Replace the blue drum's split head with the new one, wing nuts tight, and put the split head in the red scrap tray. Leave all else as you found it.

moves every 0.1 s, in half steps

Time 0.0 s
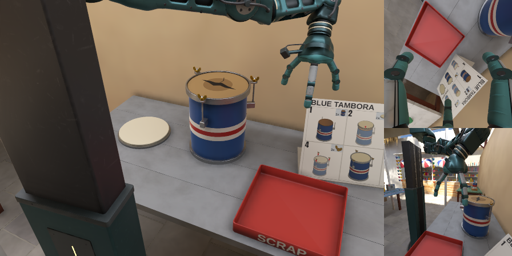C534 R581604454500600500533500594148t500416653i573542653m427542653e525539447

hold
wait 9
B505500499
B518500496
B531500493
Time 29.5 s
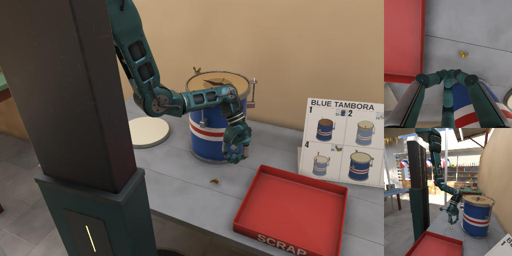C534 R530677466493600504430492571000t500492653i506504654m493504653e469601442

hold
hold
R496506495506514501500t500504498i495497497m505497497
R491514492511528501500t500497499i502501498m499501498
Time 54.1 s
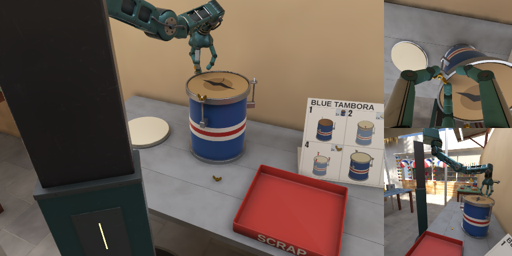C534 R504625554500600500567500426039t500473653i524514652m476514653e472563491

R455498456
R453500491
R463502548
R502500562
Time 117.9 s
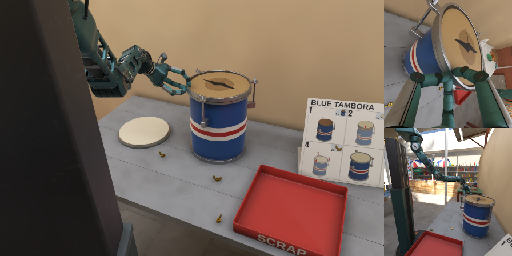C534 R488633521582556505534458416006t500494645i516509651m493504646e442584438

Rt500494504i490494495m501499501
Rt500490506i496498498m495503504
Rt500492504i493496496m498501502
Rt500504498i479488487m511494493
Rt500518488i467481474m526485479
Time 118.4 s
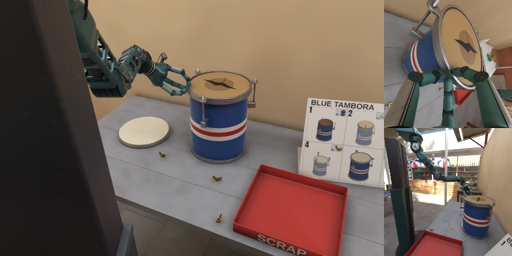C534 R487633522582556506534459416012t500488648i516509651m490506648e442584438

Rt500524483i462478466m531482472
Rt500520487i463478468m529483475
Rt500516490i464479470m526485479
Rt500518488i461478465m528484475
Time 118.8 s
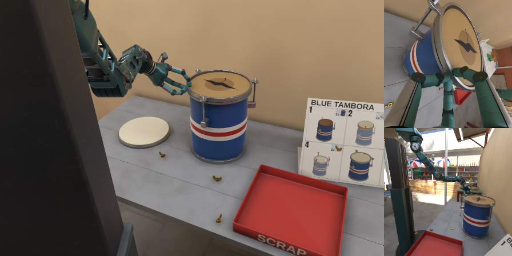C534 R488633522582557506534458416004t500496645i515509651m493504646e442584438

hold
hold
R500498500t500516489i463479468m527485478
R498494501t500511494i469482476m521488485
R498490501t500512492i467481474m522487483
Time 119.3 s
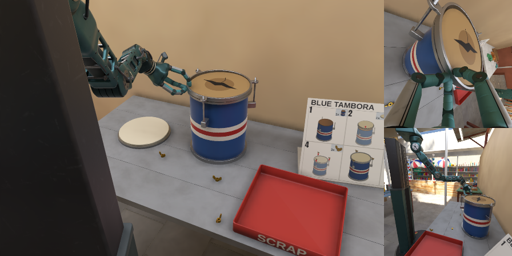C534 R488633522582557505534458416003t500496645i515509652m493504646e442584438

R498486501t500515490i464479469m526485479
Rt500518487i461478464m529483474
hold
hold
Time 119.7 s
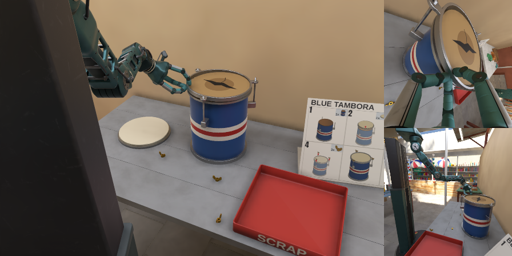C534 R488631522582557505534459416003t500496645i515509652m493504646e442585438

R500486500
R500476500
R500472500
R500470500
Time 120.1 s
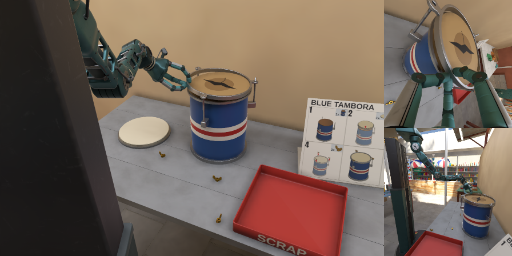C534 R488628522582557505535459416004t500496645i516509652m493504646e442585438

R500472500
R499474498i460477463
R499478498
R499484498i460477462
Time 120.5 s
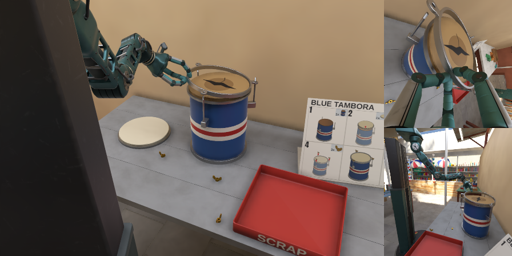C534 R488623522582558506535459416004t500496645i517510653m493504646e442585438

hold
R498496494
R499496490
R500498487
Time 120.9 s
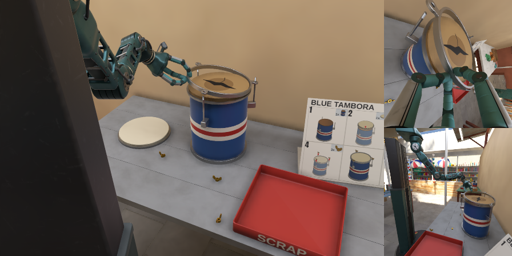C534 R488623521582558506535459416004t500496645i517510653m493504646e442585437

R498502488500500494500
R499510490
R499514496502500493500
R499516498
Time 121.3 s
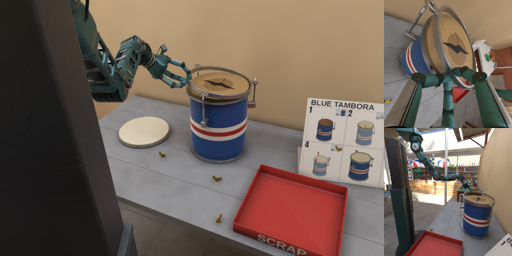C534 R488625519583556506534458416004t500496645i516510653m493504646e442587435

R499516498
R499514498
R499512498
R499516498
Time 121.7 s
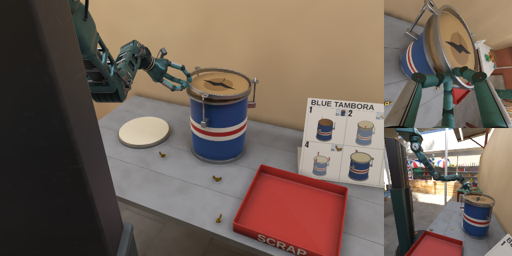C534 R488628519583555506534458416003t500496645i516509653m493504646e442587435

R499514498
R499514498m528484475
R499512498499500498500i462478464
hold
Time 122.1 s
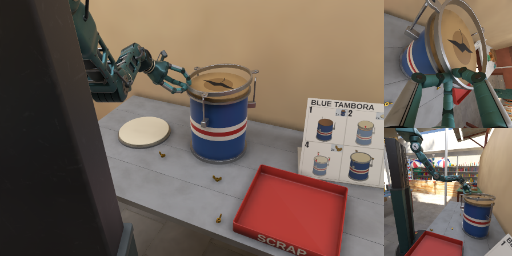C534 R488630519583555506534458416001t500496645i513508651m493504646e442587435

R496502499
R493500498
R493496498
R496492499
